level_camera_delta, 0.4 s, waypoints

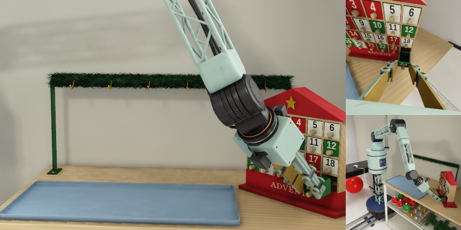R 324 359 1249, 57 66 48, 64 1 -77, 43. Base. Camera 448, 0 15 99, 100 -1 0

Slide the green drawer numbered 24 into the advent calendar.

R508501506499501499490 B500500500
